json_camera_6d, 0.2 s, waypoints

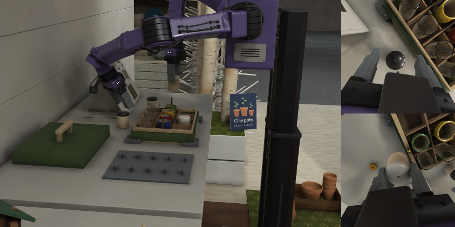R 13 -150 1822, -2 96 29, -38 26 -89, 46. L -180 -42 1711, 38 75 54, 62 23 -75, 72. Base. Camera 533, 2 -96 -28
{"right": {"position": [0.013, -0.150, 1.822], "rotation": [0.925, 0.130, -0.356, -0.378, 0.263, -0.887], "gripper": 0.046}, "left": {"position": [-0.180, -0.042, 1.711], "rotation": [0.690, -0.620, 0.374, 0.615, 0.231, -0.754], "gripper": 0.072}, "base": [0.000, 0.000, 0.000]}

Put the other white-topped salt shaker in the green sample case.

{"right": {"position": [0.033, -0.127, 1.762], "rotation": [0.925, 0.124, -0.358, -0.379, 0.254, -0.890], "gripper": 0.040}, "left": {"position": [-0.181, -0.042, 1.711], "rotation": [0.691, -0.617, 0.376, 0.616, 0.232, -0.753], "gripper": 0.072}, "base": [0.000, 0.000, 0.000]}
